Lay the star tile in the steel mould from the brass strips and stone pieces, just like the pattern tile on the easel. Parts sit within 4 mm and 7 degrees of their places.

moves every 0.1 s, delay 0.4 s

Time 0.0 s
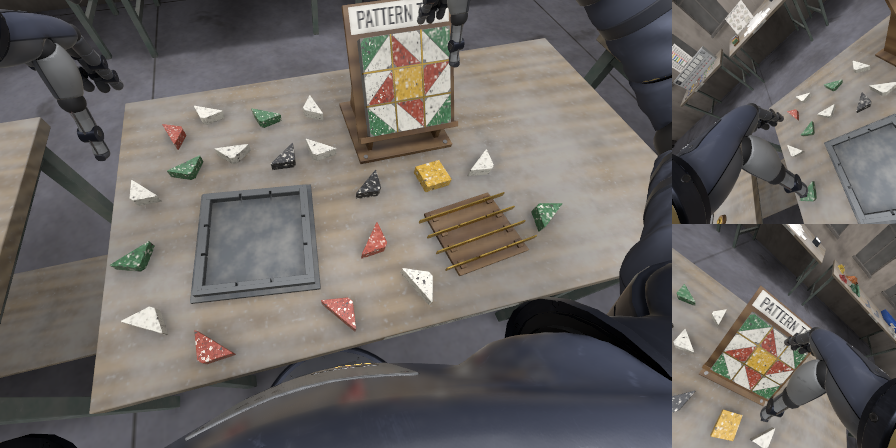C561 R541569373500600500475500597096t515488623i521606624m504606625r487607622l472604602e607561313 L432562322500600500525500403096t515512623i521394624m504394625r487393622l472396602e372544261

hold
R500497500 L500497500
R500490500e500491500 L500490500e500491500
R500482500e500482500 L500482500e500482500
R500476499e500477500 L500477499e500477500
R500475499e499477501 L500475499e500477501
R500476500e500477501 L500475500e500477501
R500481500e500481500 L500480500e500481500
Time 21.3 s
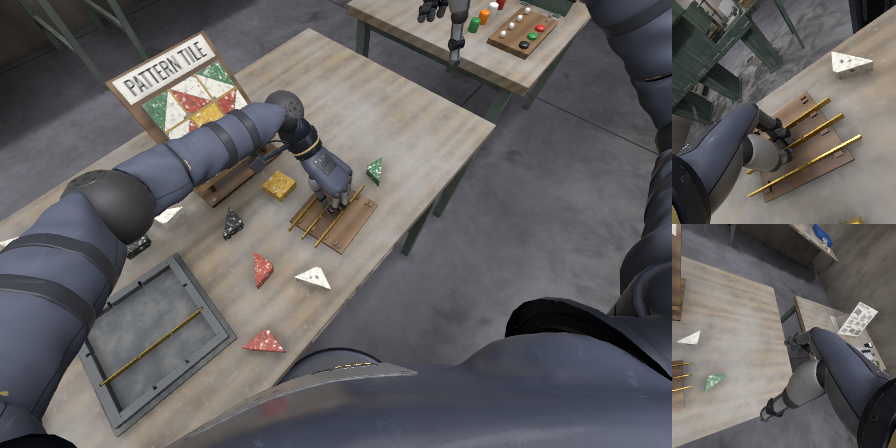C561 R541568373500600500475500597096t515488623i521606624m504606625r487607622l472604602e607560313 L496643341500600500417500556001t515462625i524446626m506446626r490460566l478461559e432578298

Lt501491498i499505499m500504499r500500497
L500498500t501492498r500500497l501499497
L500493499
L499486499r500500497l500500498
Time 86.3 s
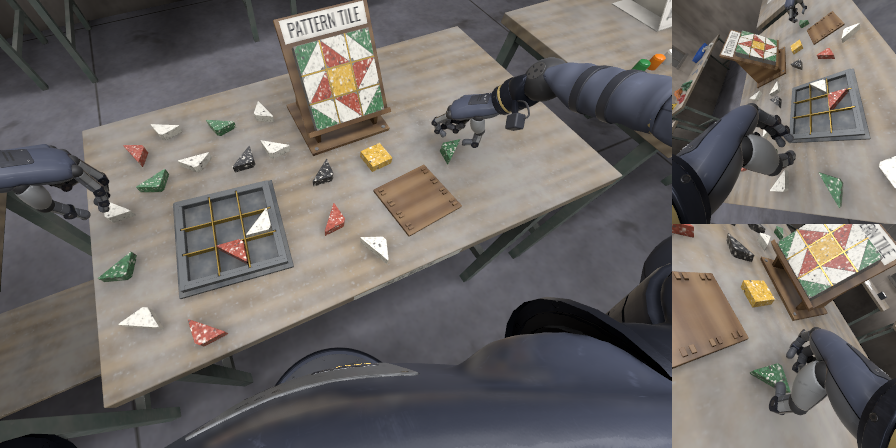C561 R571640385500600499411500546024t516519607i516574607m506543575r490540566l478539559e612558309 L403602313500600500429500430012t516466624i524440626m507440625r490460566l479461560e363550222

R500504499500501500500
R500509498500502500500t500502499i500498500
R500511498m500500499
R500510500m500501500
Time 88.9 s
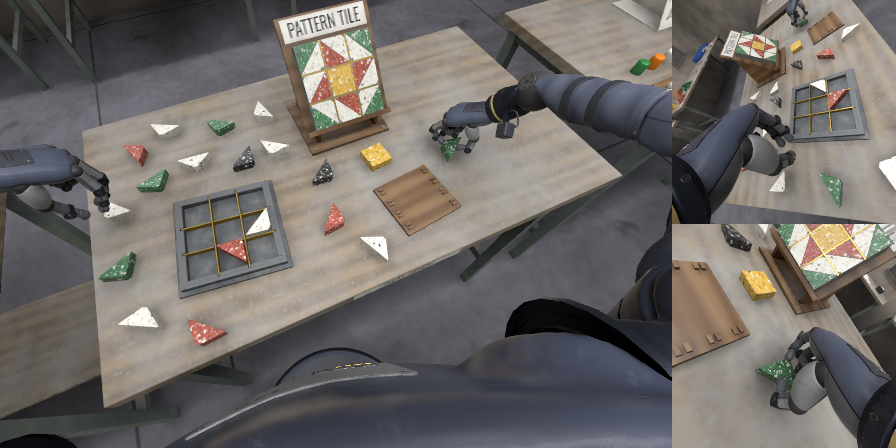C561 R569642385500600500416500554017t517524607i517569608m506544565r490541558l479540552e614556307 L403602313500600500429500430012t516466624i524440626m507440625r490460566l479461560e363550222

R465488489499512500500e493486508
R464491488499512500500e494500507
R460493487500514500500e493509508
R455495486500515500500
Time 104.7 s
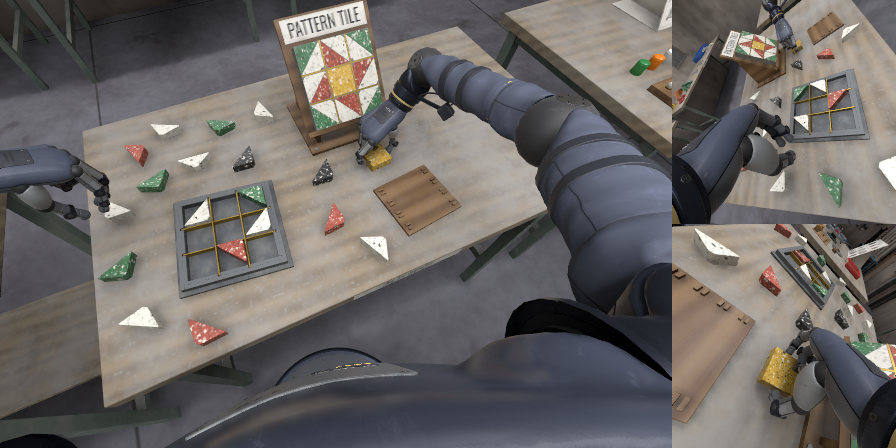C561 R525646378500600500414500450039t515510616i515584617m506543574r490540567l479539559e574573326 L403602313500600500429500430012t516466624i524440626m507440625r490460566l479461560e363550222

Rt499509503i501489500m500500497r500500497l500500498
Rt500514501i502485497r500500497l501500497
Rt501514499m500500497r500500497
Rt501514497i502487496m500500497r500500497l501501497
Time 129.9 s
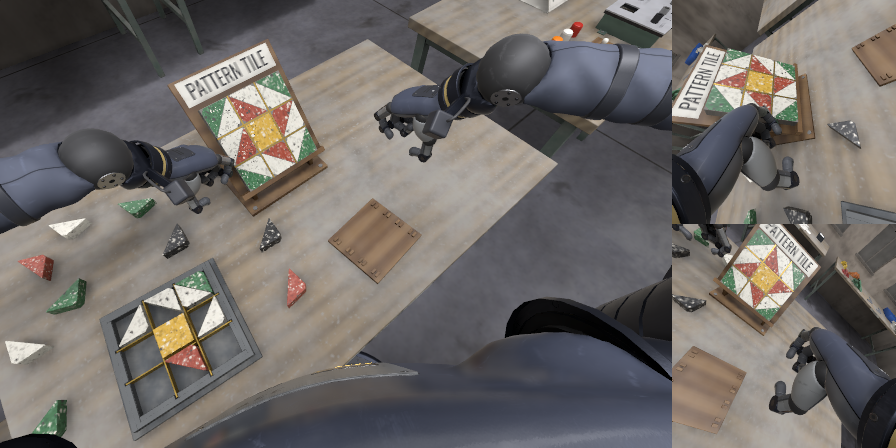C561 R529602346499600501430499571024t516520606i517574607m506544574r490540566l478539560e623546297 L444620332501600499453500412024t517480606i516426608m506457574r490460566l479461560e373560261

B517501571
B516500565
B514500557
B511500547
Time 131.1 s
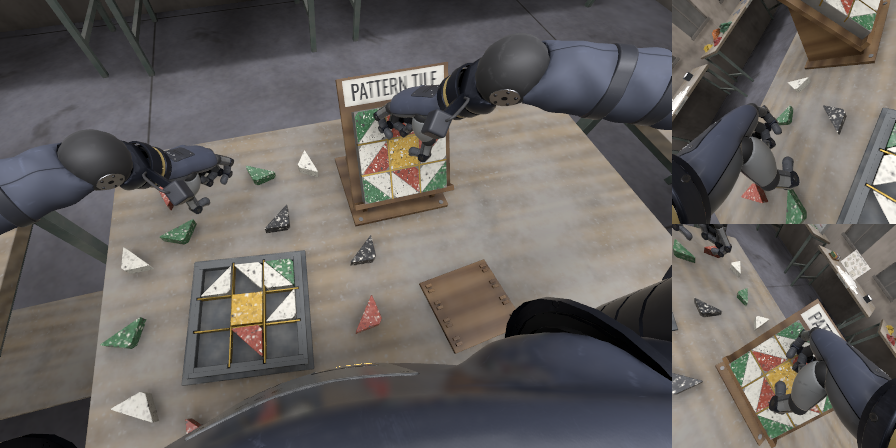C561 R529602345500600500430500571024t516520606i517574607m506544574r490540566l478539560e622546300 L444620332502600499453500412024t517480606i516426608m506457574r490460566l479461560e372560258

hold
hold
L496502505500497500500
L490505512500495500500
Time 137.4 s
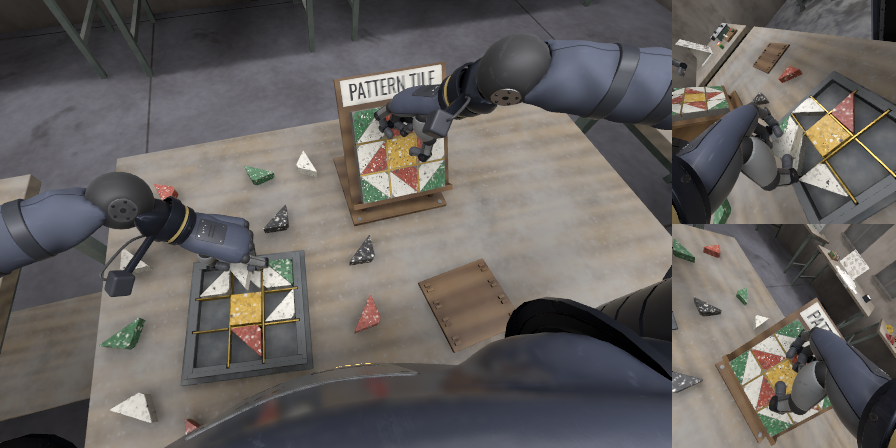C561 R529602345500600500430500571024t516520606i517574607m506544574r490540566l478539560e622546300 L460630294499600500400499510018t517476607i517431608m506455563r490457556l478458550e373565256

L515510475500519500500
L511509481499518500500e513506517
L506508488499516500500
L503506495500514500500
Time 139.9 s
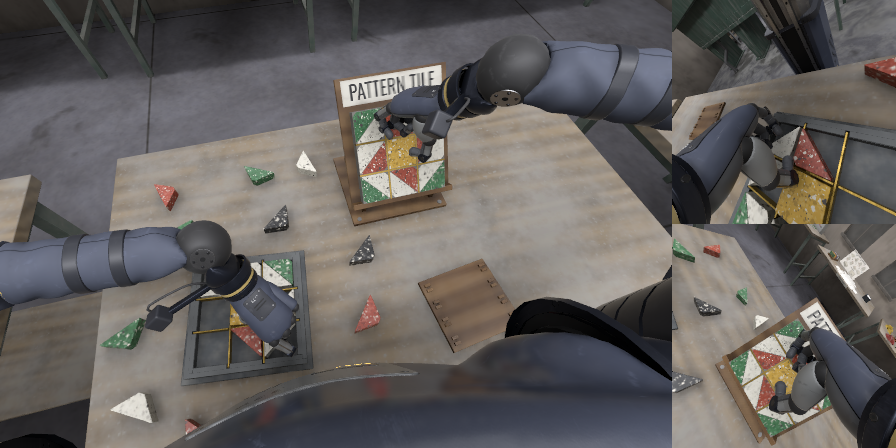C561 R529602345500600500430500571024t516520606i517574607m506544574r490540566l478539560e622546300 L473643273497600497421499561023t517479607i517428608m506455564r490457556l478458551e384576269

L501481512500493500500m500501504l501501504
L502478525500488500500i500499500l501501503
L504480539500485500500r500500502
L505484548500485499500e504489512
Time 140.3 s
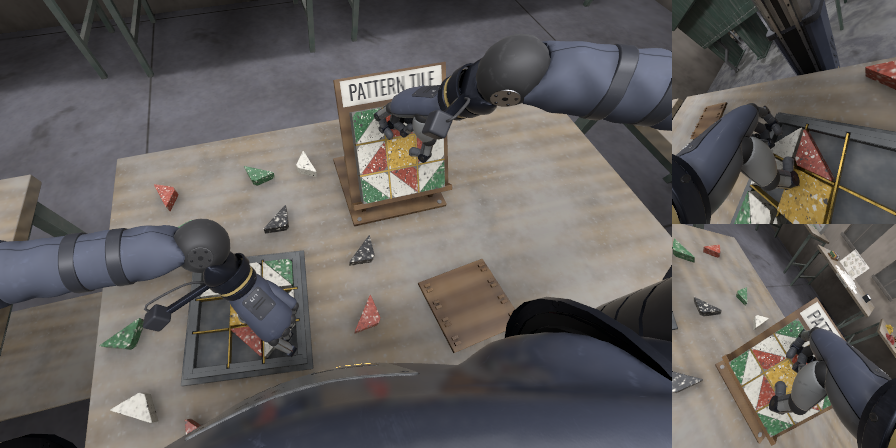C561 R529602345500600500430500571024t516520606i517574607m506544574r490540566l478539560e622546300 L473640273497600497419499559024t517480607i517427608m506456572r490460562l478460556e383575268

L505488553501485499500r500499501
L505492555501485500500
L505495555501485500500
L504497555501484500500
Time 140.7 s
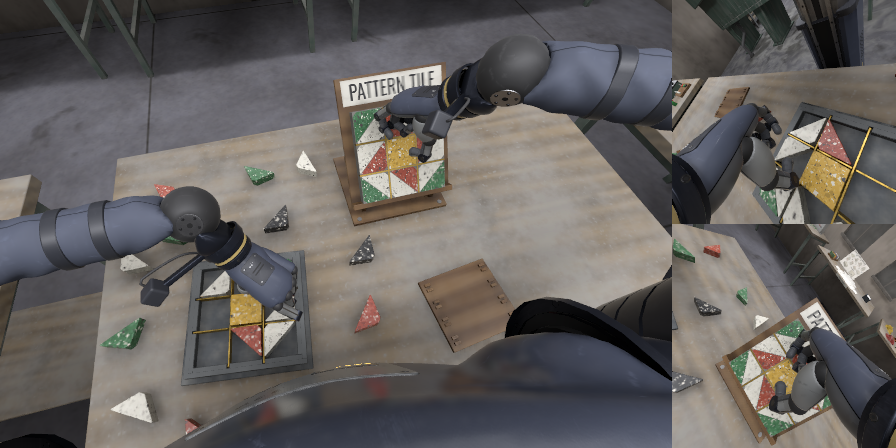C561 R529602345500600500430500571024t516520606i517574607m506544574r490540566l478539560e622546300 L474631289498600497409500542025t516481606i517426608m506457574r490461565l479461559e384570272

L504498555501484500500e516498517
L505499555501485500500e518497518
L505502554501485500500e520498518
L505503554502485500500
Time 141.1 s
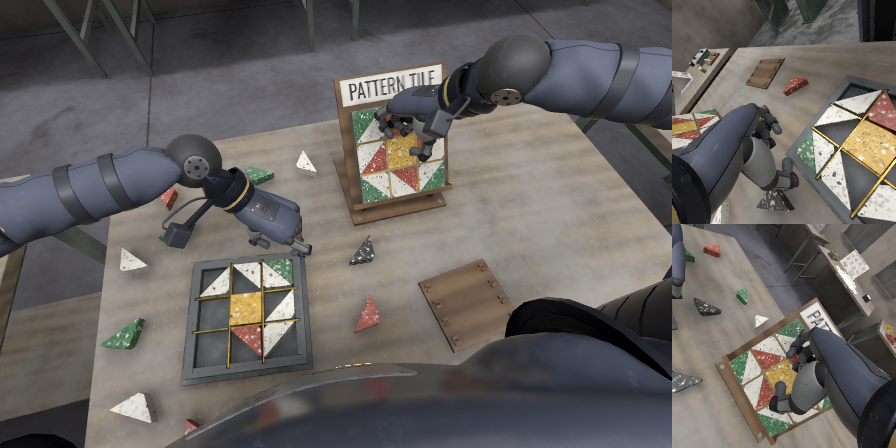C561 R529601345500600500430500571024t516520606i517574607m506544574r490540566l478539560e622546300 L476629310499600497403500523025t516481606i517426608m506457574r490460566l479461559e387569277

L505504555502485500500
L505506555501485500500
L505511553501485500500
L505515551502485501500
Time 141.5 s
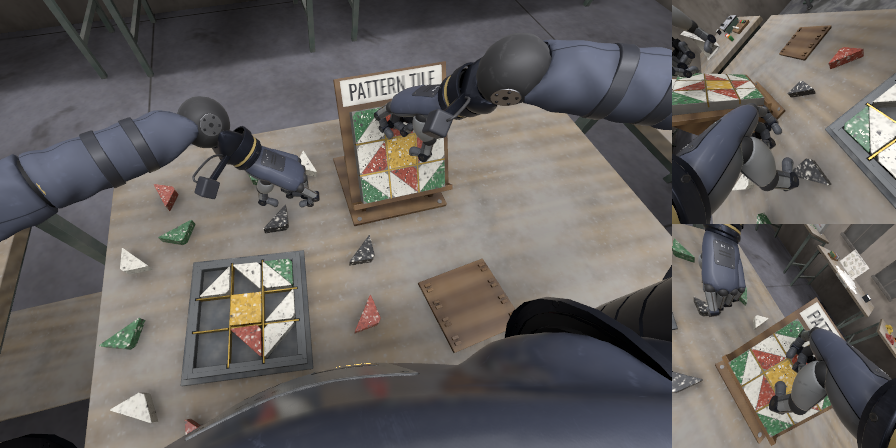C561 R529602345500600500430500571024t516520606i517574607m506544574r490540566l478539560e622546299 L478629337500600497400500496025t516481606i517426608m506457574r490460566l479461559e398569286

L504519543502485501500e532504514
L503521533502485501500
L501519520502485501500
L501516509502487500500
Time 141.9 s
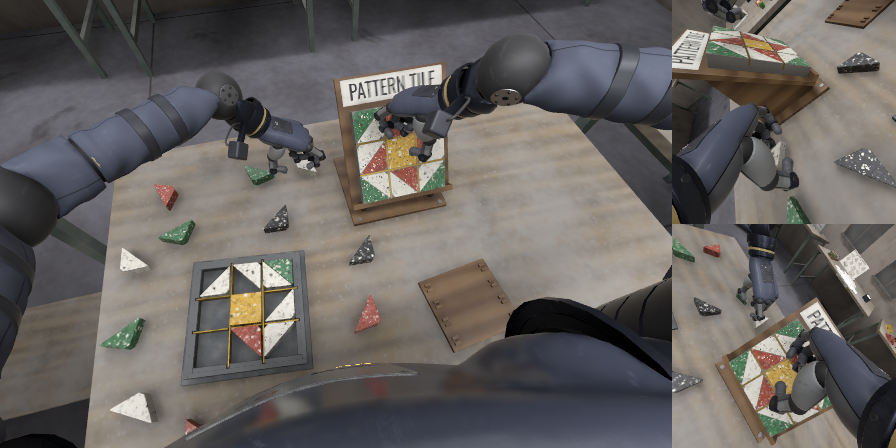C561 R529602345500600500430500571024t516520606i517574607m506544574r490540566l478539560e622546299 L480633361500600498403500474025t516481606i517426608m506457574r490460566l479461559e412571294

L500509503501493500500
hold
hold
hold
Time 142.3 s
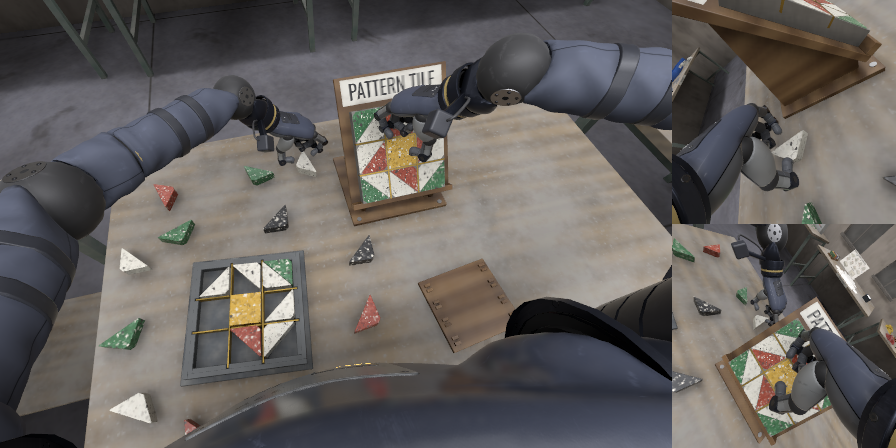C561 R529602345500600500430500571024t516520606i517574607m506544574r490540566l478539560e622546299 L481641371500600499411500454025t516481606i517426608m506457574r490460566l479461559e420573296

L500505499
L499510499t500498501i500502500
L500511499t500498500i500503499
L500509500i500501500
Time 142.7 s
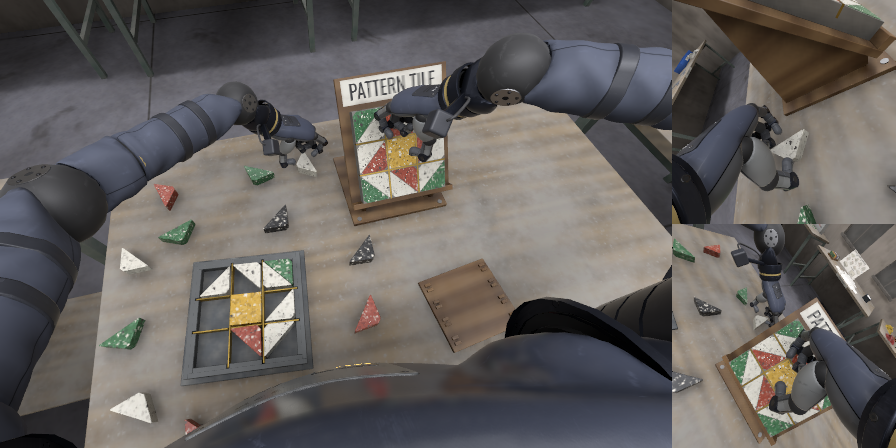C561 R529601345500600500430500571024t516520606i517574607m506544574r490540566l478539560e622546299 L481641371500600499412500452025t516481606i517426608m506457574r490460566l479461559e420574296

L500506500t500498499i500503499
Lt501499500i500500501
Li500499500
Lt501497500i501504500
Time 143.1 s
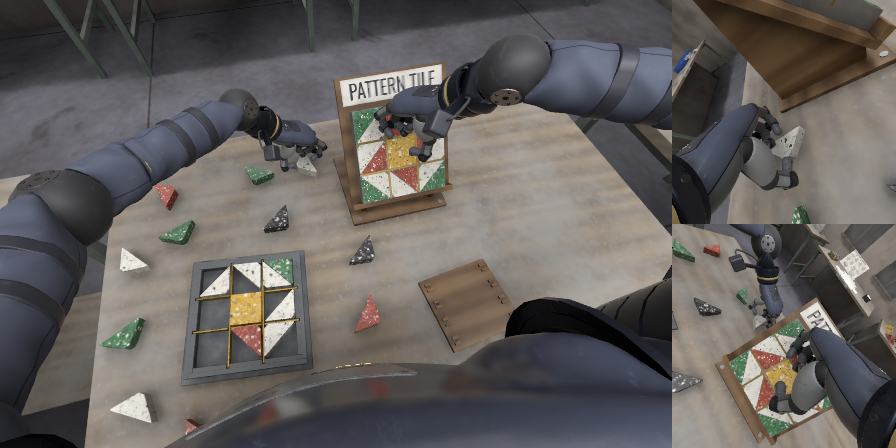C561 R529601345500600500430500571024t516520606i517574607m506544574r490540566l478539560e622546299 L481646371500600499412500452022t516479606i517428607m506457574r490460566l479461559e421576296

Lt500496500
Lt500496500i500505500
Lt500499500i500502499
L500500500t500494498i501505497m500500498r500500498l500500498
Lt501490497i502509496m500500497r500500497
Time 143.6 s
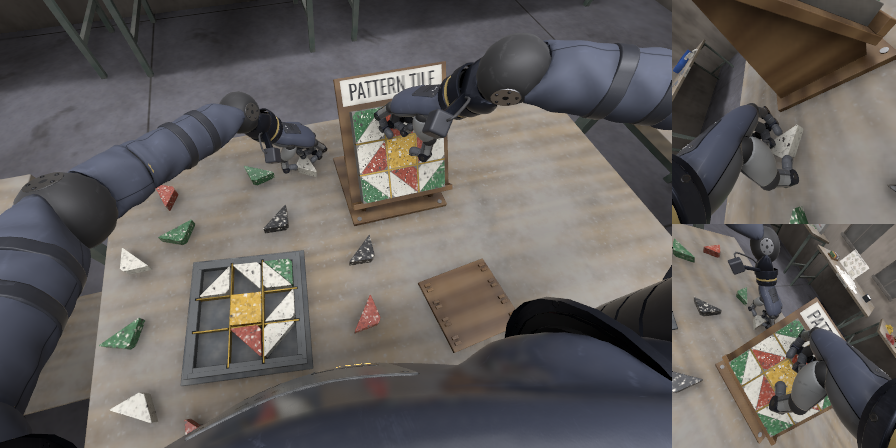C561 R529601345500600500430500571024t516520606i517574607m506544574r490540566l478539560e622546300 L481646371500600500412500452020t517477606i517429608m506457574r490460566l479461559e421576296

Lt501489497i502510496m500500497r500500497l501500497
Lt501488497i502511496m500500497r500500497
Lt501488496m500500497r500500497l501499497
Lm500500497r500500497
Lm500500497r500500497l500500498
L500500500m500500497r500499497l500500498
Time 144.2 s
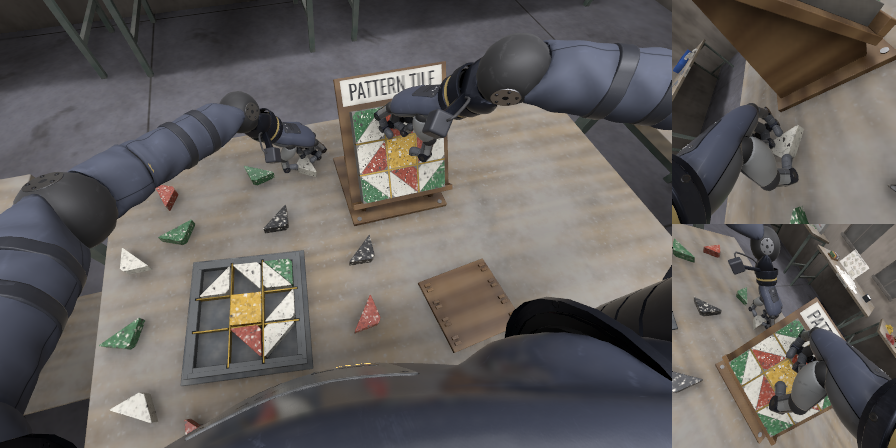C561 R529601345500600500430500571024t516520606i517574607m506544574r490540566l478539560e622546300 L481646371500600500412500452017t517476606i518431607m506457571r490460563l479461557e422576296

L500496500500502500500
L500491499500505500500m500500497l500499498
L498484494500510500500r499499498
L494479487500514500500
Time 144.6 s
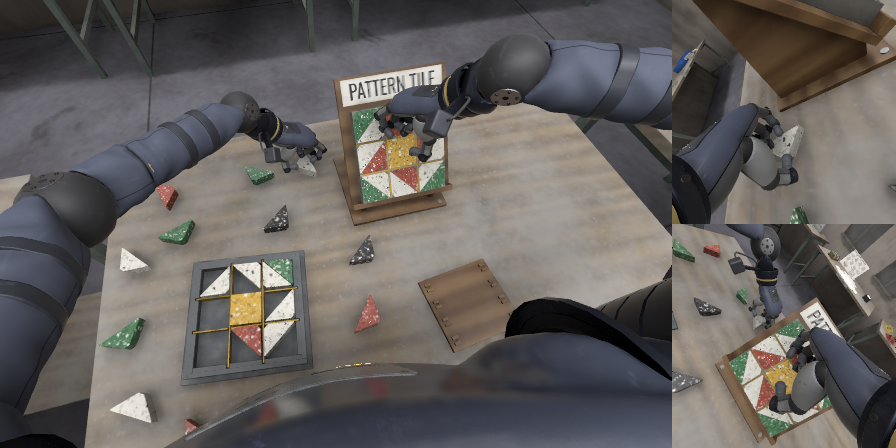C561 R529601345500600500430500571024t516520606i517574607m506544574r490540566l478539560e622546300 L481646371500600500412500452017t517476607i518431608m506456567r490460559l479460554e422576296

L489475476500517500500m500499499r500499499l500499499
L484474465500519500500e465488489
L481477456500518500500e460488485
L479482452499517500500e460492480
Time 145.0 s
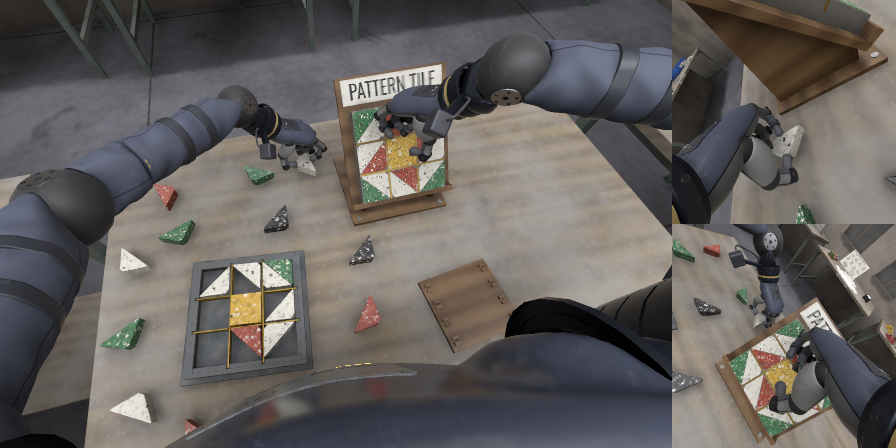C561 R529602345500600500430500571024t516520606i517574607m506544574r490540566l478539560e622546299 L480641369500600500407500462017t517475607i518431608m506456564r490459557l479459552e418574295

L478489450499517500500e464496478
L478493450499517500500e467497476
L478496449499516499500e469497475
L478498449499515499500
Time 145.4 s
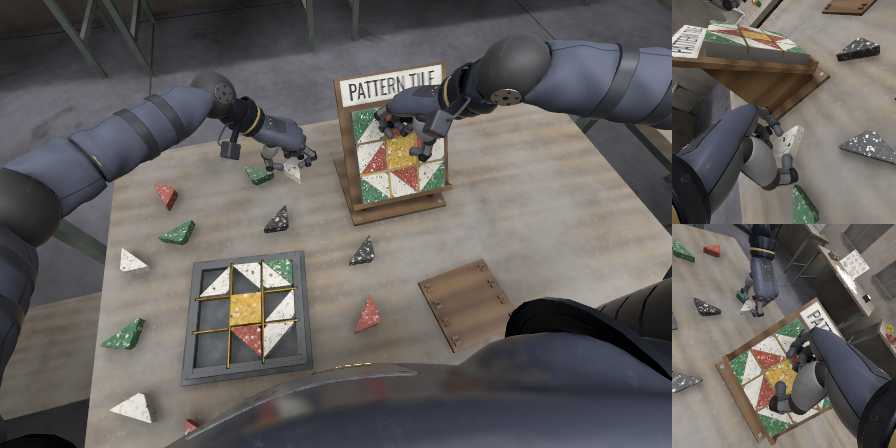C561 R529602345500600500430500571024t516520606i517574607m506544574r490540566l478539560e622546299 L475632356499600501401500485018t517475607i518431608m506455563r490458556l478459551e406570291

L477501448498515500500
L476502449498515500500
L476504450499514500500
L475505450499513500500
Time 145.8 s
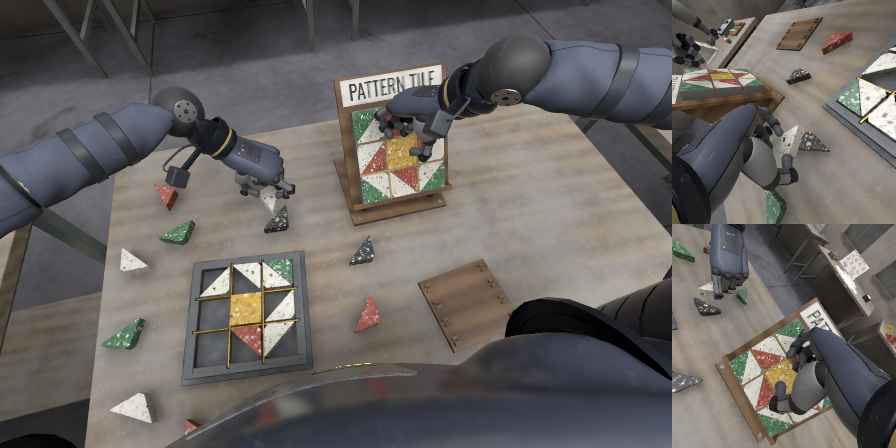C561 R529602345500600500430500571024t516520606i517574607m506544574r490540566l478539560e622546299 L465628334500600501401500510018t517475607i518431608m506455563r490458556l478459551e391569280

L474506450499513500500e479493468
L474508452499513500500
L477510458499512500500
L481512464499511501500
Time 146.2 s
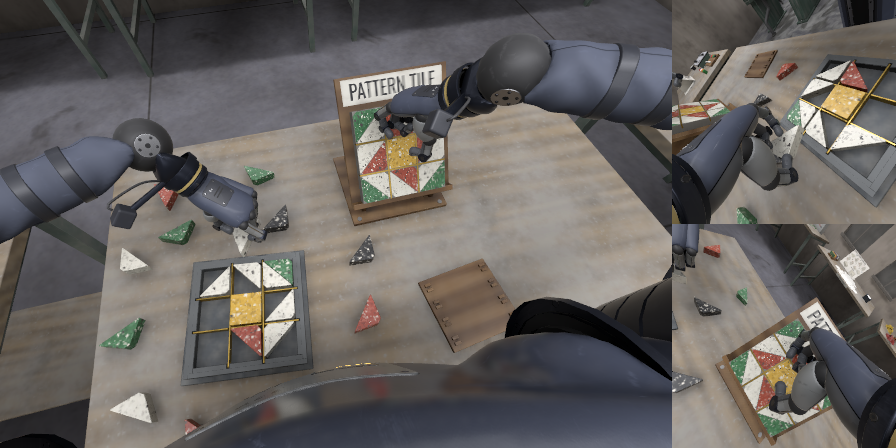C561 R529602345500600500430500571024t516520606i517574607m506544574r490540566l478539560e622546299 L455629312500600501405500532018t517475607i518431608m506455563r490458556l478459551e380568267

L486511475499511501500
L492510485499510500500
L496507494499506500500
hold
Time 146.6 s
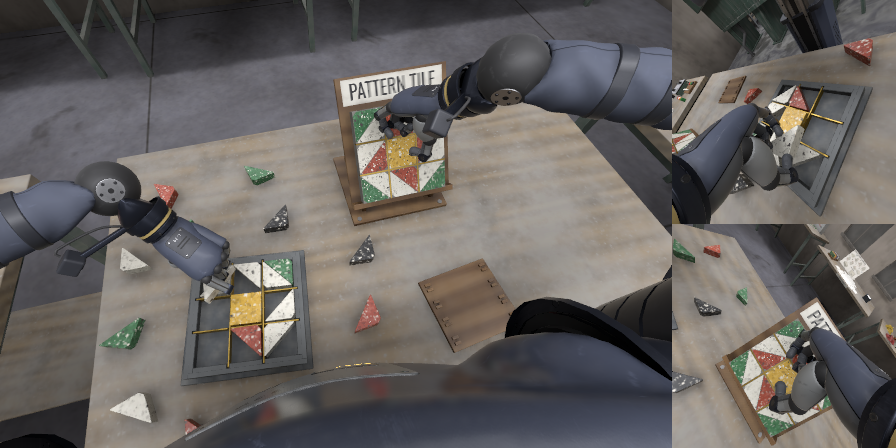C561 R529601345500600500430500571024t516520606i517574607m506544574r490540566l478539560e622546300 L444633290500600501414500551018t517475607i518431608m506455563r490458556l478459551e371566250

hold
hold
L501501499
L501504499499499501500
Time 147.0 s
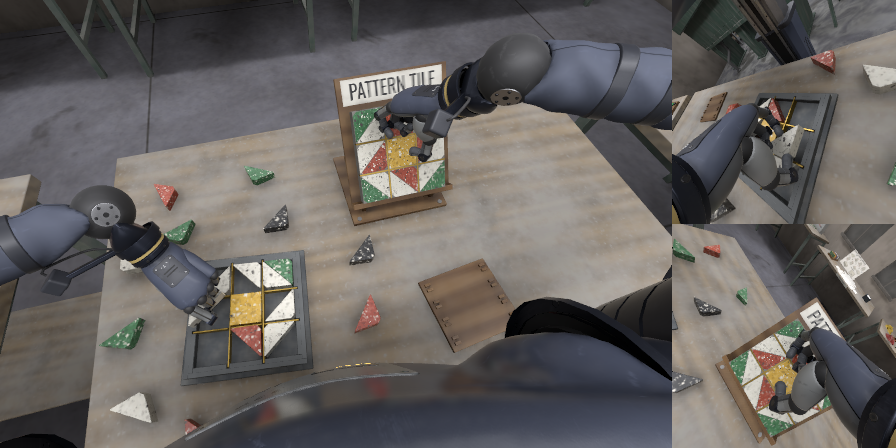C561 R529601345500600500430500571024t516520606i517574607m506544574r490540566l478539560e622546300 L440636284500600500420500561018t517475607i518431608m506455563r490458556l478459551e370567249

L501507500
L501509500
L500508500
L499507500
L499505500
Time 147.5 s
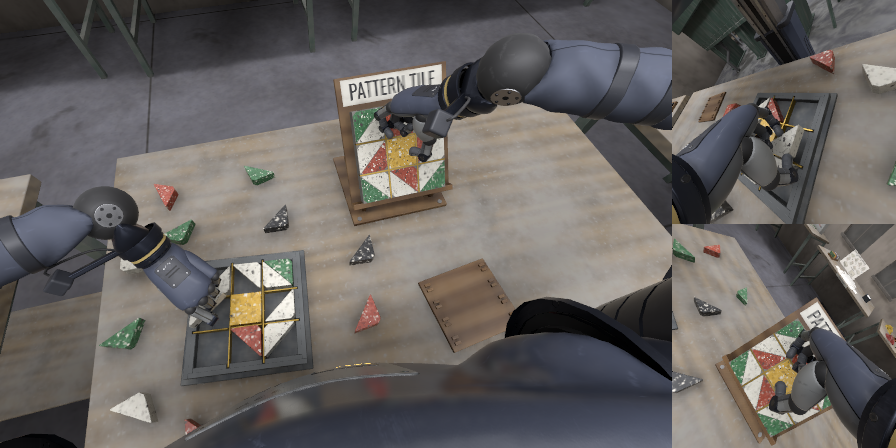C561 R529601345500600500430500571024t516520606i517574607m506544574r490540566l478539560e622546300 L441637284499600499420500560018t517475607i518431608m506455563r490458556l478459551e371567249

L499503501t501491497i500509497r500499500
L499502501t500497499i500503499
L499502500t500501500i500499500r500501500
Lt500502500i501498500r500501500
